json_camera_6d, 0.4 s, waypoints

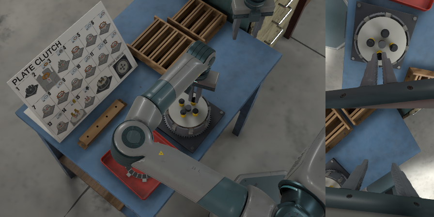R 284 -258 1424, 0 44 90, 99 -10 5, 60. L 108 -37 1410, 0 45 89, -95 -28 14, 11. Camera 2140, 0 -44 -90
{"right": {"position": [0.284, -0.258, 1.424], "rotation": [-0.110, -0.891, 0.440, 0.994, -0.098, 0.052], "gripper": 0.060}, "left": {"position": [0.108, -0.037, 1.410], "rotation": [-0.310, 0.850, -0.426, -0.951, -0.279, 0.135], "gripper": 0.011}}

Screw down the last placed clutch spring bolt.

{"right": {"position": [0.284, -0.258, 1.424], "rotation": [-0.110, -0.891, 0.440, 0.994, -0.098, 0.050], "gripper": 0.060}, "left": {"position": [0.108, -0.036, 1.410], "rotation": [-0.255, 0.864, -0.434, -0.967, -0.229, 0.111], "gripper": 0.026}}
